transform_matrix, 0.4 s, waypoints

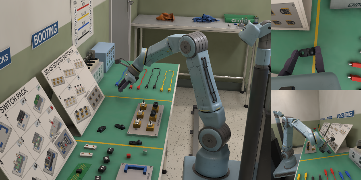R 524 -240 57, 63 16 -76, 24 -97 0, 48. Base. Camera 195 1543 730, 13 -92 -36, -99 -15 2
matrix: 0.739 0.242 0.629 0.524 0.185 -0.970 0.156 -0.240 0.648 0.001 -0.762 0.057; gripper: 0.048
base: 0.000 0.000 0.000

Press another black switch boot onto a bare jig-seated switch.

matrix: 0.764 0.059 0.642 0.420 0.040 -0.998 0.043 -0.139 0.643 -0.007 -0.765 0.085; gripper: 0.039
